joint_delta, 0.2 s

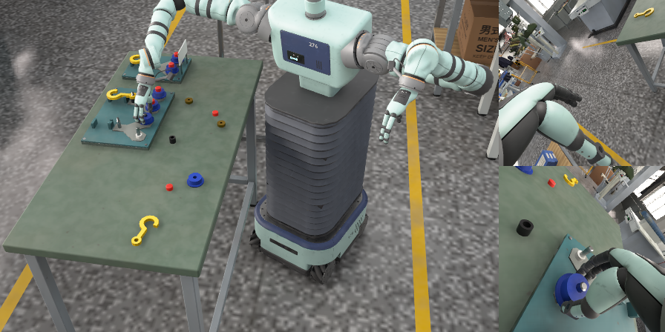R joints 32 97 -38 109 87 -40 32, 492 -413 847, 0 0 -100, 98 21 0, 41, tips 12 12 105, 18 65 105, 3 64 105. L joints -10 89 56 119 125 -107 61, 392 427 1088, 0 0 -100, -100 0 0, 81, tips 13 10 103, 18 -89 104, 3 -89 105. Torso joints 186. Base. Camera 1575 824 2022, -60 -44 -66, -58 82 -2

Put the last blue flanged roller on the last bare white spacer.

R500500500500500500500511t500496500i500505500m500507500 B500500500
